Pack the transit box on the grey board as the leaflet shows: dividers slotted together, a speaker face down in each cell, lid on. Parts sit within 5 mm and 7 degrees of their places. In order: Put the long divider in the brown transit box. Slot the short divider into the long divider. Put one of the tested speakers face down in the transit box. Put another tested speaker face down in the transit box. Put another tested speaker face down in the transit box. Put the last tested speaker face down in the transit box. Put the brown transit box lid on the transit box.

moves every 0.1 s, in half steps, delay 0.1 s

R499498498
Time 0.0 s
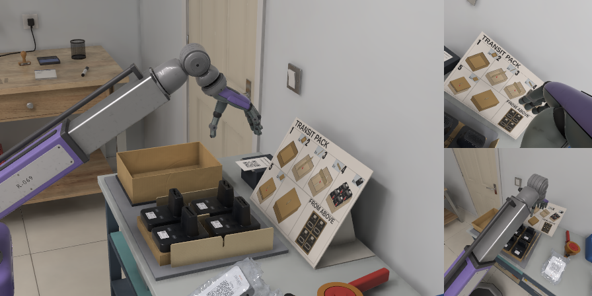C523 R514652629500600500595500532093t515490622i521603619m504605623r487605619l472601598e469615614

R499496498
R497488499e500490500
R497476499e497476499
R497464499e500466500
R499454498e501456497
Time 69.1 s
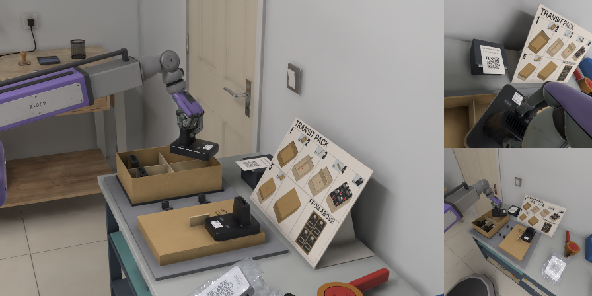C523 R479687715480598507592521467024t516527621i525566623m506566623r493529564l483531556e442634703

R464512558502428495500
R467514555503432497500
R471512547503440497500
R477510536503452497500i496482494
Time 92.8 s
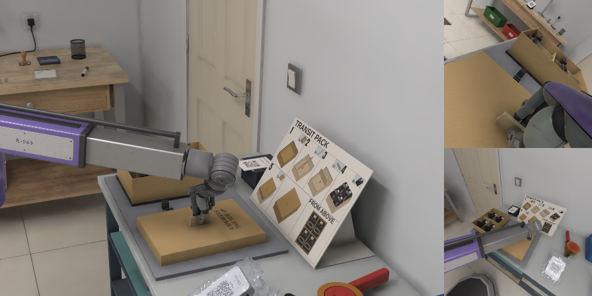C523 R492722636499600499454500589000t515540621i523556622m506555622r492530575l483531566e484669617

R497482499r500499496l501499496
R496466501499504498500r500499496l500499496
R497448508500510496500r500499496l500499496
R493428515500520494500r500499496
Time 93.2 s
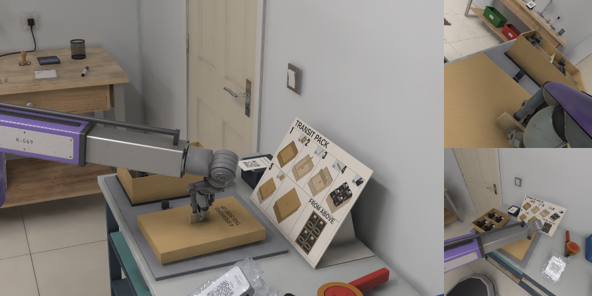C523 R492719636500600499454501589000t515540621i523556622m504555622r492529571l484530561e483666617

R488416524501532491500t504525487r500499496l501501498
R483412534503546490500
R480414542503558490500
R478422549503562492500i497486495r500500497
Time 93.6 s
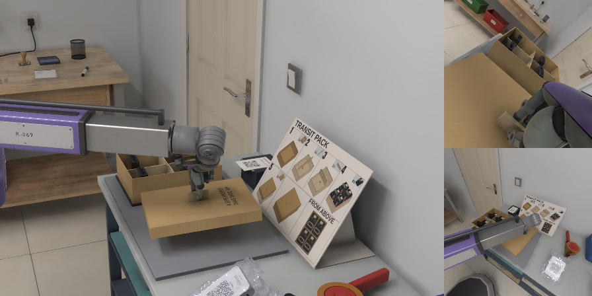C523 R490703641505600499475502597000t515540621i523556622m503555622r492528567l484531557e473652619

R479436551505560496500
R479450553507556502500
R481466552507554506500
R481480552505552509500
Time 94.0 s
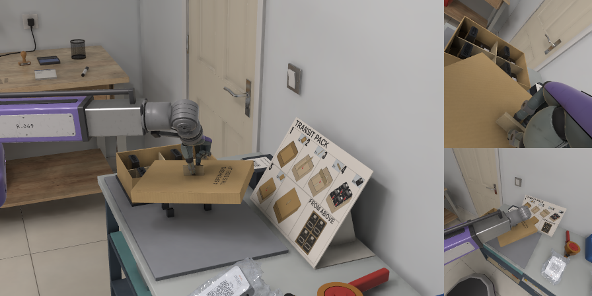C523 R486689652507600499518500598000t514540621i522556621m503555622r492528565l484531557e456641626

R481492552503552507500
R481496552502554506500t503525487r500501498
R479498553501556504500
R479498551501558502500
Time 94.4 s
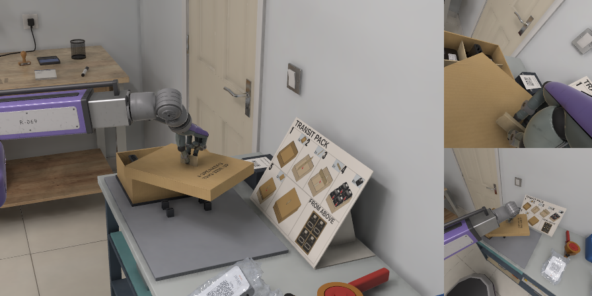C523 R482687663501600500554500584000t514540621i522556621m503555622r492528565l484531557e445639637

R479498553500560500500
R479498553500558500500
R479500553500558500500
R479500553499560498500
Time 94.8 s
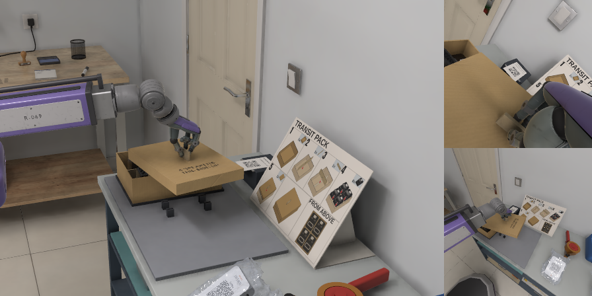C523 R478687676499600500587501550000t514540621i522556621m503555622r493528565l484531557e430639656

R481500550499560498500
R479500551500560500500
R481502552500560500500
R481502552500558500500
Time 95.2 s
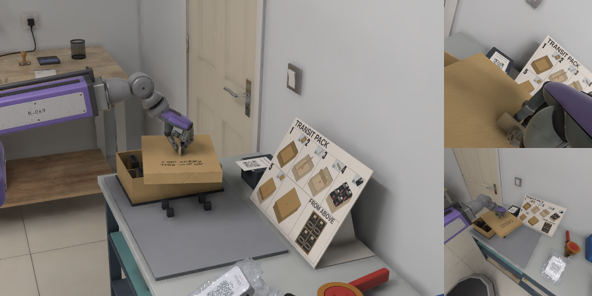C523 R474687685499600500599501514000t514540621i522556621m503555622r493528565l484531557e424640669

R481502552500560500500
R479502553500560500500
R479502553500560500500
R481504550500560500500t503524487i499486495m502487493
